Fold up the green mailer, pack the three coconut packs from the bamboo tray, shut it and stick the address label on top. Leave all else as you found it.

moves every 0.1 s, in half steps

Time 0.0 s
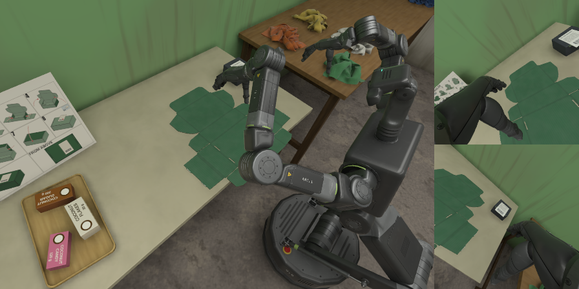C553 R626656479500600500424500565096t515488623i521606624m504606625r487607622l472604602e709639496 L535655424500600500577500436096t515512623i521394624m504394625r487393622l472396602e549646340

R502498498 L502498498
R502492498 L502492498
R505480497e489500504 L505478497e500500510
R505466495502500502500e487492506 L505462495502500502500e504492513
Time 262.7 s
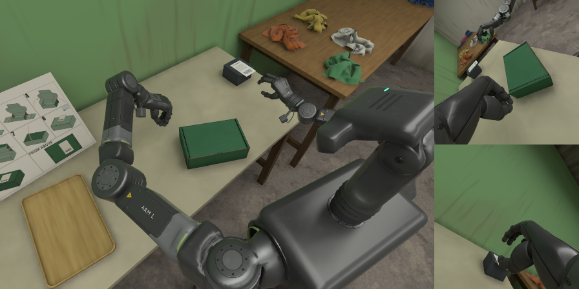C553 R570676460448555565465417543031t515523624i524570625m506570625r490540566l479539559e672653383 L472680404500600500412500452000t515459624i521449625m504450625r488449622l472410609e460642321

R497496495
hold
hold
hold
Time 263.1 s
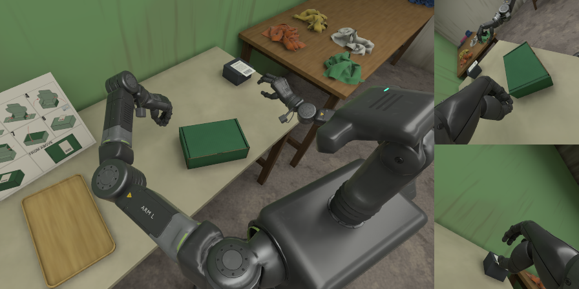C553 R570676460448555565465417543031t515523624i524570625m506570625r490540566l479539559e672653383 L472680404500600500412500452000t515459624i521449625m504450625r488449622l472410609e460642321

B501497502
B502489506
B504479511
B507469516
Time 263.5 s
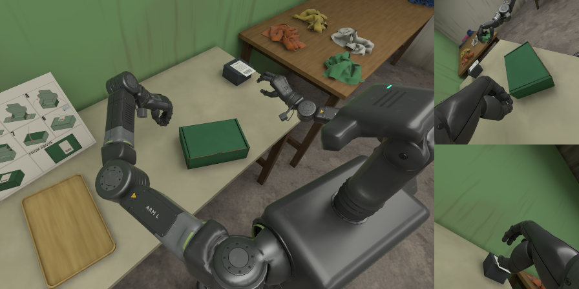C553 R570675463446555564464417542031t515523624i524570625m506570625r490540566l479539559e674653388 L473680405500600501413500450000t515459624i521449625m504450625r488449622l472410609e464642321

B509460521
B511452525
B513447528
B514443530
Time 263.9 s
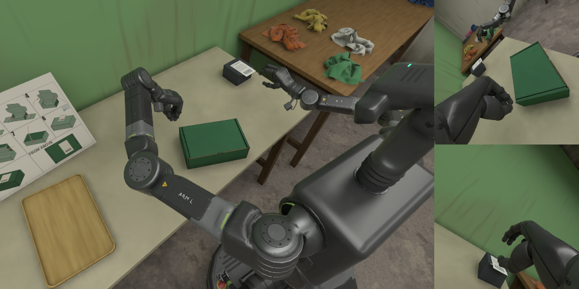C553 R574675478441555559461417539031t515523624i524570625m506570625r490540566l479539559e682653409 L482680413500600501418500443000t515459624i521449625m504450625r488449622l472410609e477642327

B514441532
B514442531
B513444530
B512447528
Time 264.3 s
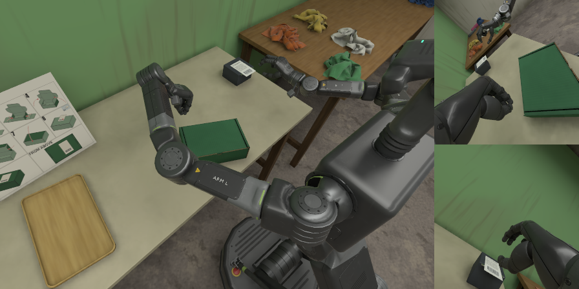C553 R575676495436555553457417535031t515523624i524570625m506570625r490540566l479539559e689653436 L490680421499600500423500436000t515459624i521449625m504450625r488449622l472410609e493642336

B511452526
B510459522
B507468517
B505477512
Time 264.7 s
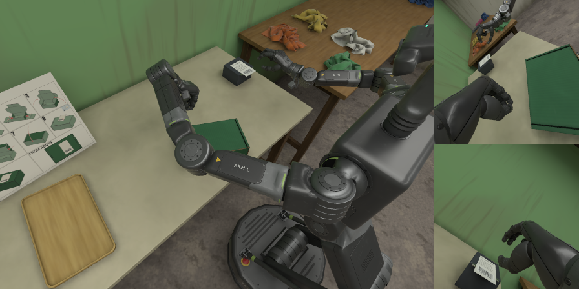C553 R575676506433555549455417533031t515523624i524570625m506570625r490540566l479539559e693653457 L495680427499600500427500431000t515459624i521449625m504450625r488449622l472410609e504642342

B503488507
hold
hold
hold
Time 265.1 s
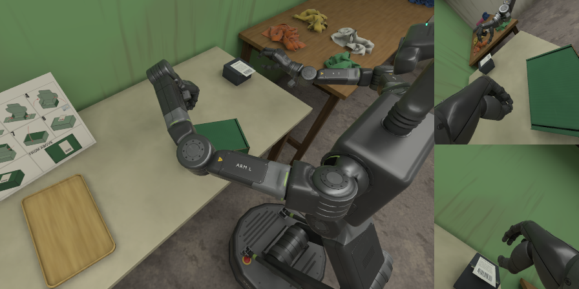C553 R574675506432555549455417532031t515523624i524570625m506570625r490540566l479539559e693653460 L495680427500600501428500431000t515459624i521449625m504450625r488449622l472410609e506642343

hold
hold
hold
hold
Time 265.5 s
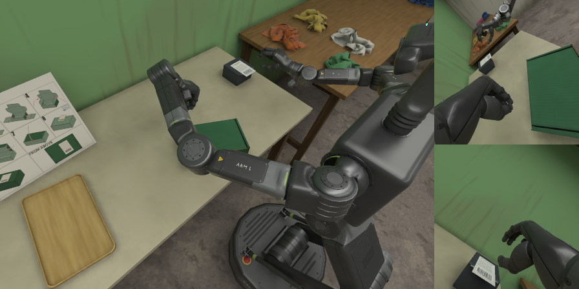C553 R575676507432555549455417532031t515523624i524570625m506570625r490540566l479539559e694653460 L495680428499600500428500431000t515459624i521449625m504450625r488449622l472410609e506642344

hold
R503526496505500507500
R509558497510500514500
R510576498512500516500
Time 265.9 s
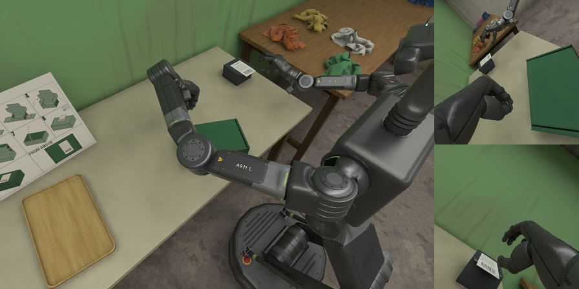C553 R576683507429549551460413528031t515523624i524570625m506570625r490540566l479539559e693658458 L495680428499600500428500431000t515459624i521449625m504450625r488449622l472410609e506642344

R508570499512500516500e478548487
R500564500508500511500
R491554505505500507500
R484538512
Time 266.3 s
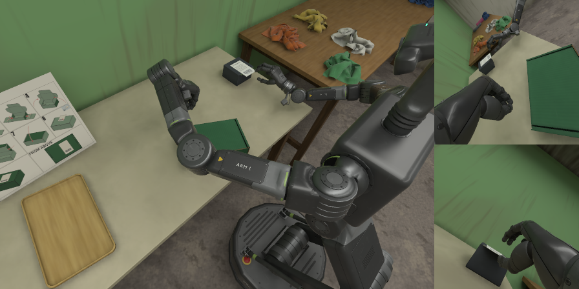C553 R575697509426541553467409524031t515523624i524570625m506570625r490540566l479539559e688667456 L495680428499600500428500431000t515459624i521449625m504450625r488449622l472410609e506642344

R479526519
R476514523
R477508521
R479500519
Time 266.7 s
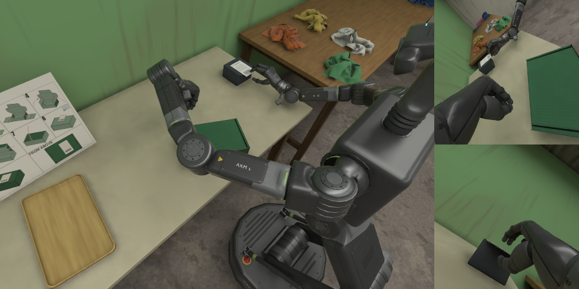C553 R570700514426541553467409524031t515523624i524570625m506570625r490540566l479539559e680670457 L495680428499600500428500431000t515459624i521449625m504450625r488449622l472410609e506642344

R481498517
R482498515
R483498516
R489498508
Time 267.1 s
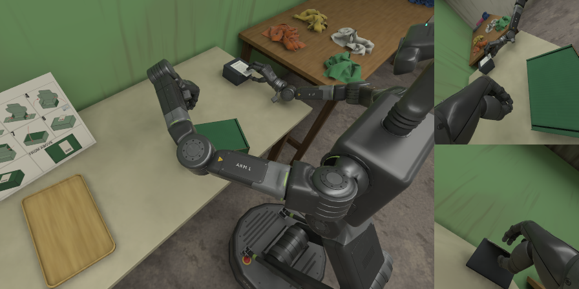C553 R566700517426541553467409524031t515523624i524570625m506570625r490540566l479539559e675671457 L495680428499600500428500431000t515459624i521449625m504450625r488449622l472410609e506642344

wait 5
R502498498
hold
hold
hold
Rt500504500i500496500m500495500
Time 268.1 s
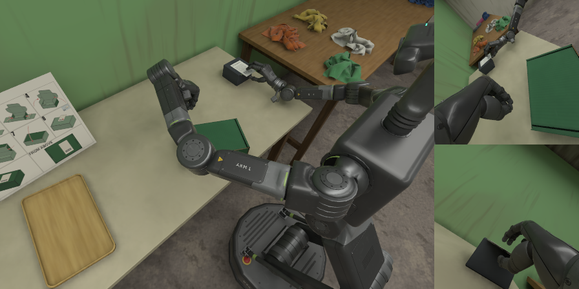C553 R566700518426541553467409524031t515523624i524570625m506570625r490540566l479539559e675671457 L495680428500600500428500431000t515459624i521449625m504450625r488449622l472410609e506642344

hold
Ri500496500m500495500
Rt500503500i500496500m500495500
R500496498i500496500m500495500
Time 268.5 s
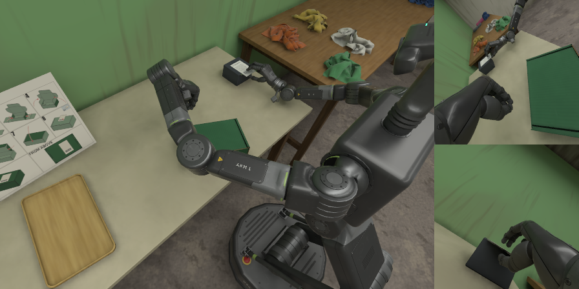C553 R566700518426541553467409524022t515528624i524565625m506564625r490540566l479539559e675671457 L495680428500600500428500431000t515459624i521449625m504450625r488449622l472410609e506642344

Rt500503500i500496500m500495500
Rt500503500i500496500m500495500
Rt500503500i500496500m500495500
Rt500503500i500496500m500495500
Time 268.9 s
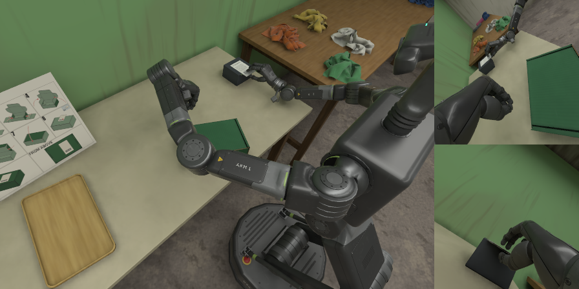C553 R566700518426541553467409524012t515531624i524560625m506557625r490540566l479539559e675671458 L495680428500600500428500431000t515459624i521449625m504450625r488449622l472410609e506642344

Rt500503500i500496500m500495500
Rt500503500i500495500m500495500
Rt500503500i500495500m500499499
Rt499504500i500495500m500500499
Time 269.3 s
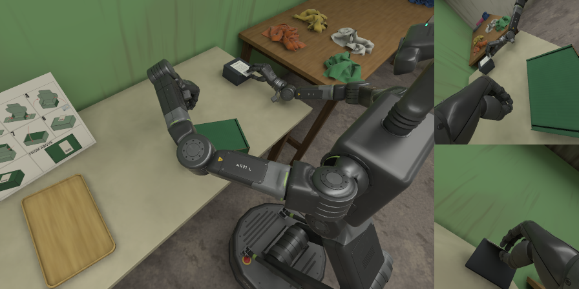C553 R566700518426541553467409524004t516535624i524554625m506553626r490540566l479539559e675671458 L495680428499600500428500431000t515459624i521449625m504450625r488449622l472410609e506642344

Ri500496500
Rt500504500i500499500
Rt500502500
Rt501503499i499496498m500498499r500500499
Rt501507497i498493497m500496498r500500497l500500498
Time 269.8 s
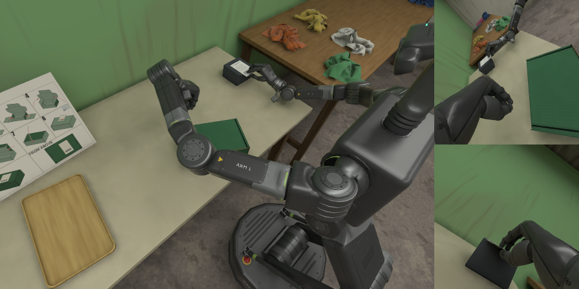C553 R567700518426541553467409524001t515537624i524553626m506554625r490540566l479539559e675671457 L495680428500600500428500431000t515459624i521449625m504450625r488449622l472410609e506642344

Rt501510496i498492497m500495497
Rm500496498r500500497l501500497
Rr500500497
Rr500500497l501501498
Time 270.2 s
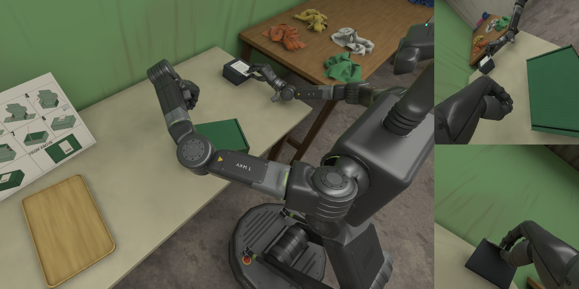C553 R566700518426541553467409524000t515538623i524552626m507553624r490540562l479539556e675671458 L495680428500600500428500431000t515459624i521449625m504450625r488449622l472410609e506642344

Rr500500497l500501498
Rr500500497l500500498
Rl500500498
Rr500501497l500501498
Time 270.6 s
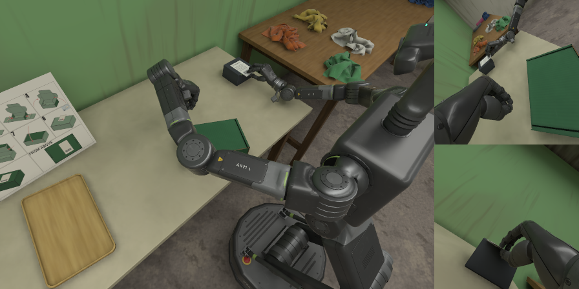C553 R566700518426541553467409524000t515539623i524552626m507553624r490540559l479540554e675671458 L495680428500600500428500431000t515459624i521449625m504450625r488449622l472410609e506642344

hold
hold
Rr499501499l500501498
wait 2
R501492496r500502499
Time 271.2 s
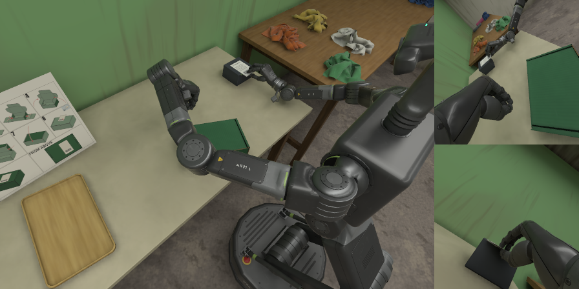C553 R566700518426540553467409524000t515539623i524552626m507553624r490542556l478542551e675671458 L495680428500600500428500431000t515459624i521449625m504450625r488449622l472410609e506642344

R503484494
R505476493
R507468491
R510464489
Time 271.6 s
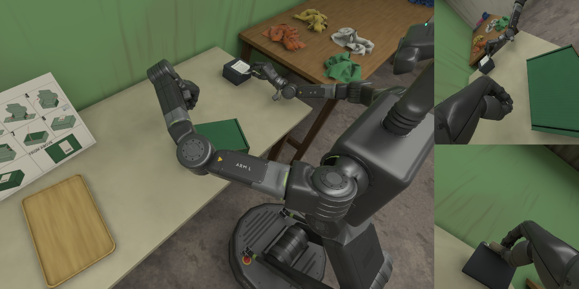C553 R567696517426541553467409524000t515540623i524550625m507552624r490543555l478542550e677670458 L495680428500600500428500431000t515459624i521449625m504450625r488449622l472410609e506642344

R512460490
R514452486
R517444480
R516440472
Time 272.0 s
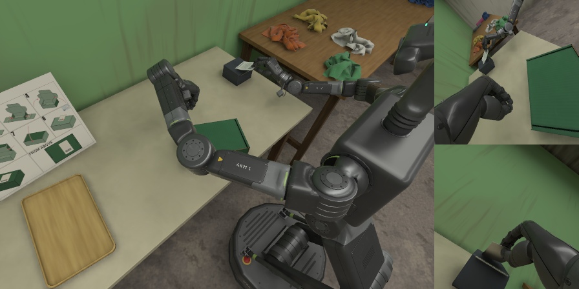C553 R570687514426541554467409524000t515540623i524550625m507552624r490543555l478542550e684666458 L495680428500600500428500431000t515459624i521449625m504450625r488449622l472410609e506642344

R510444463500502500500
R492456448500506500500e510490501
R474470433500508500500e492504501
R463478426500510500500e476516500
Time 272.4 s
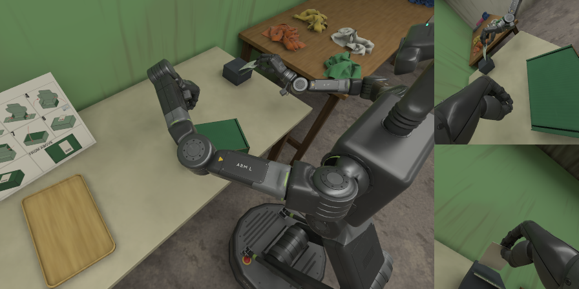C553 R569678504428541556468409525000t515540623i524550625m507552624r490543555l478542550e687664458 L495680428499600500428500431000t515459624i521449625m504450625r488449622l472410609e506642344

R459480421498512498500
R459480421498512498500
R460482419500512498500
R460484419500512498500e443536491
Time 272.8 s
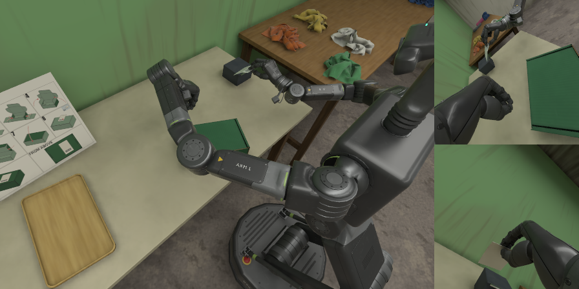C553 R560674487434543562469410529000t515540623i524550625m507552624r490543555l478542550e679670457 L495680428500600500428500431000t515459624i521449625m504450625r488449622l472410609e506642344

R460486419498512498500e435536488
R458490417498512500500e426542481
R456496413500512500500e419548472
R454498412500512498500e412548465
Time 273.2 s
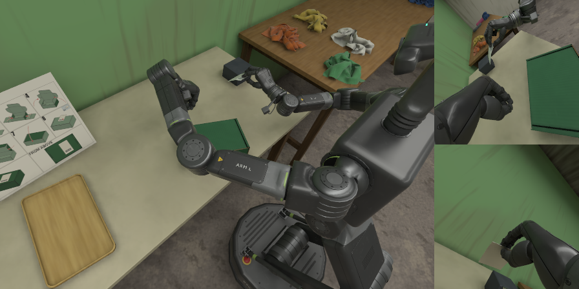C553 R551673470440544567471410533000t515540623i524550625m507552624r490543555l478542550e663679453 L495680428500600500428500431000t515459624i521449625m504450625r488449622l472410609e506642344

R456500413498514498500e411544456
R456500413498514500500e409540448
R456500413498512500500e410534442
R456500413498512498500e410528438
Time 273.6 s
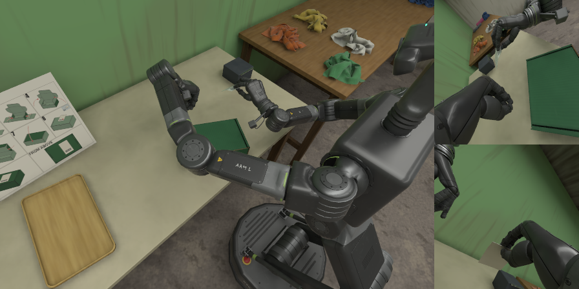C553 R542673451447545572474411537000t515540623i524550625m507552624r490543555l478542550e644688442 L495680427500600500428500431000t515459624i521449625m504450625r488449622l472410609e506642344

R456500413498514498500e411520432
R456500415498514498500i499496499m499496498e416514427
R460500419498512500500e424508428
R477500448
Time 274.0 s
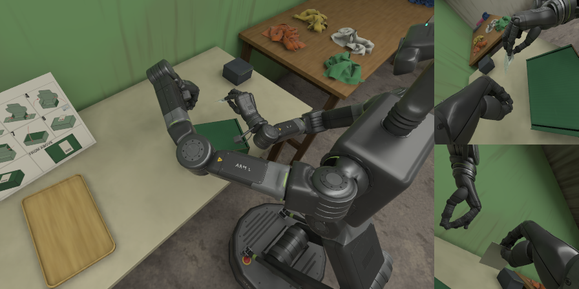C553 R532674433456547576476412541000t515540623i524550625m506552624r490543555l478542550e626691427 L495680427500600500428500431000t515459624i521449625m504450625r488449622l472410609e506642344

R494498483500502500500
hold
hold
hold
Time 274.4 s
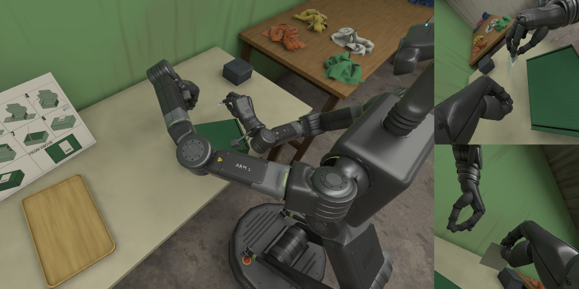C553 R531674431456547577477412541000t515540623i524550625m506552624r490543555l478542550e624691425 L495680428500600500428500431000t515459624i521449625m504450625r488449622l472410609e506642344

hold
R502498500
hold
hold
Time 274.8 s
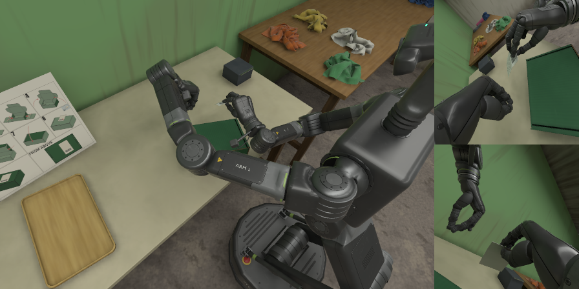C553 R531674431456547577476412541000t515540623i524550625m506552624r490543555l478542550e624691425 L495680427500600500428500431000t515459624i521449625m504450625r488449622l472410609e506642344

B498503499
B493513495
B486527490
R500496490 B479539485
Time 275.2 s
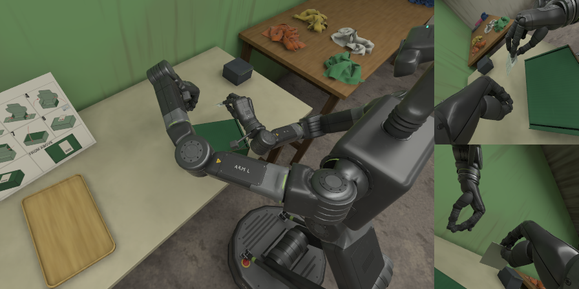C553 R531674428457547577477412542000t515540623i524550625m506552624r490543555l478542550e623691419 L495680425499600500427499432000t515459624i521449625m504450625r488449622l472410609e504642339

B475546483
B474548482
B476545483
B480538485
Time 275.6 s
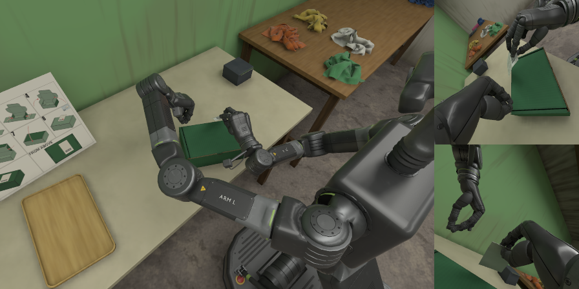C553 R528673408462547580479412542000t515540623i524550625m506552624r490543555l478542550e620691397 L491680407500600501423500436000t515459624i521449625m504450625r488449622l472410609e497642324

B486526489
B493512495
hold
hold
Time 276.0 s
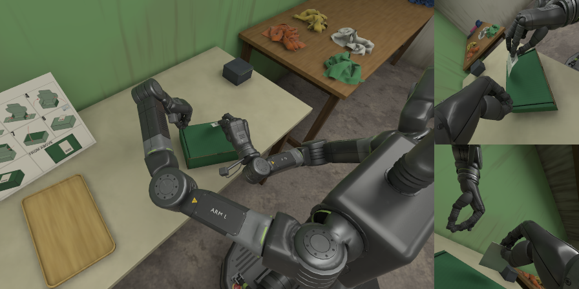C553 R527674403463547580480412543000t515540623i524550625m506552624r490543555l478542550e619691390 L490680403500600501422500437000t515459624i521449625m504450625r488449622l472410609e494642319

hold
hold
hold
hold
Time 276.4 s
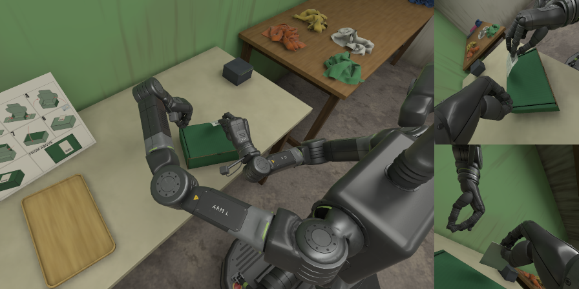C553 R527674404463547580480412543000t515540623i524550625m506552624r490543555l478542550e618691390 L490680403500600501422500437000t515459624i521449625m504450625r488449622l472410609e494642319

hold
hold
Ri498495498m500497499
hold
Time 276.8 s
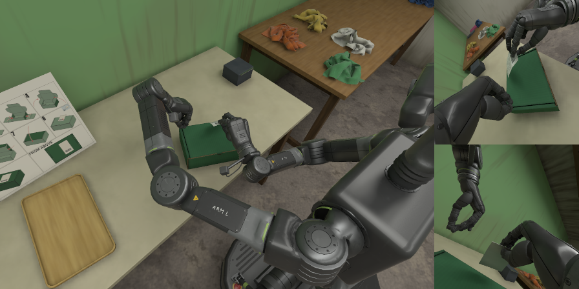C553 R527674404463547580480412543000t515540623i524550625m506552624r490543555l478542550e619691390 L490680403500600500422500437000t515459624i521449625m504450625r488449622l472410609e494642319

R502502500 L510498503
R500520502 L528500514
R497534504 L549504525
R497538504t501507498m499496498 L556506531
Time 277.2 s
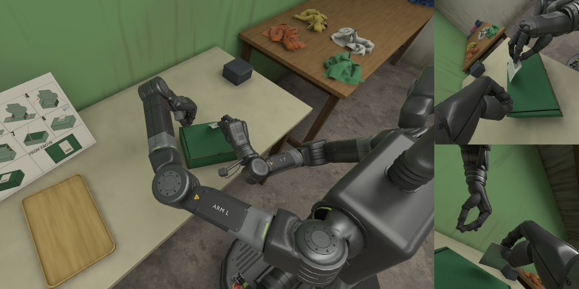C553 R526678404463547580480412543000t515540623i523550625m506552625r490543555l478542550e619692389 L495681406500600501422500437000t515459624i521449625m504450625r488449622l472410609e495643321

R498536500 L557508527500502500500
R501526494 L556510520
R503516490 L556512516
R504514488 L560514515
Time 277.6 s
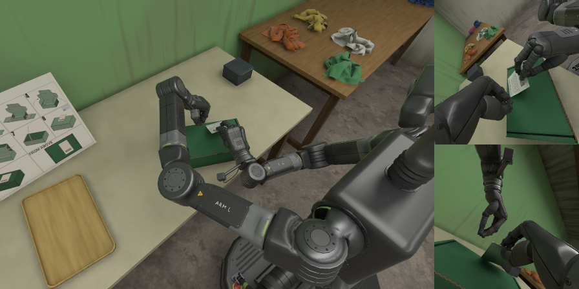C553 R526684403463547580480412543000t514539623i523550625m505552624r490543555l478542550e620694387 L507683411500600500422500438000t515459624i521449625m504450625r488449622l472410609e498646324

R506516489 L559516513
R506518489 L553518514e509510509
R506520489 L549522513e509508509
R506520489 L541526510
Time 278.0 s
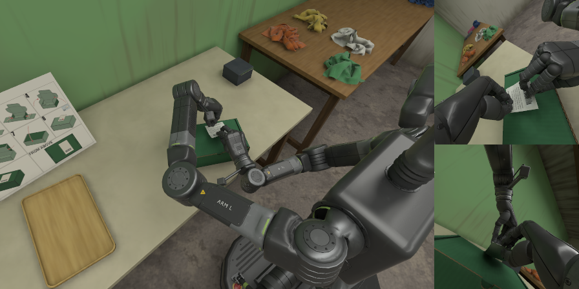C553 R526688401463547580480412543000t514539623i523550625m505552624r490543555l478542550e621695385 L518688414500600500422500438000t515459624i521449625m504450625r488449622l472410609e500649325

R505518491 L533530507
R503512492 L518530505
R503506496e498498502 L508526501500500500500
L504516499
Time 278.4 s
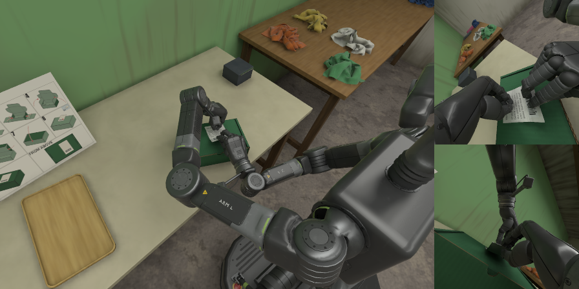C553 R527692399463547580480412543000t514539623i523550625m505552624r490543555l478542550e622696384 L522695415500600500422500438000t515459624i521449625m504450625r488449622l472410609e502652326

hold
hold
R502500500t501506498i499496498m500497498 L500502500
Rt501503499i500498499m500499499 L500508500
